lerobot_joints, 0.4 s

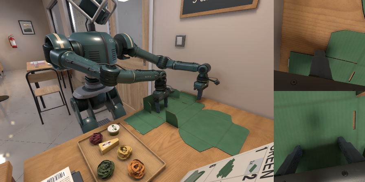R joints 72 -20 -96 57 67 -79 79, 424 182 816, 14 1 -99, 3 -100 0, 80. L joints 54 43 -42 55 55 -91 -5, 548 452 828, 0 4 -100, -9 -99 -4, 0. Torso joints 390. Base. Camera 797 -419 1235, -64 65 -40, 72 69 -2
{"right_j1.pos": 71.7, "right_j2.pos": -19.9, "right_j3.pos": -96.3, "right_j4.pos": 57.0, "right_j5.pos": 67.2, "right_j6.pos": -79.1, "right_j7.pos": 78.6, "right_grip.pos": 72, "left_j1.pos": 53.9, "left_j2.pos": 43.1, "left_j3.pos": -42.3, "left_j4.pos": 55.1, "left_j5.pos": 55.1, "left_j6.pos": -91.4, "left_j7.pos": -4.6, "left_grip.pos": 0, "t1.pos": 390.4, "forward.pos": 0.0, "left.pos": 0.0, "turn_left.pos": 0.0}

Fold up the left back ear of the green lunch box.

{"right_j1.pos": 70.5, "right_j2.pos": -19.7, "right_j3.pos": -96.9, "right_j4.pos": 56.2, "right_j5.pos": 66.7, "right_j6.pos": -77.5, "right_j7.pos": 78.1, "right_grip.pos": 72, "left_j1.pos": 56.4, "left_j2.pos": 40.7, "left_j3.pos": -43.0, "left_j4.pos": 50.0, "left_j5.pos": 53.8, "left_j6.pos": -90.4, "left_j7.pos": -6.5, "left_grip.pos": 0, "t1.pos": 389.5, "forward.pos": 0.0, "left.pos": 0.0, "turn_left.pos": 0.0}
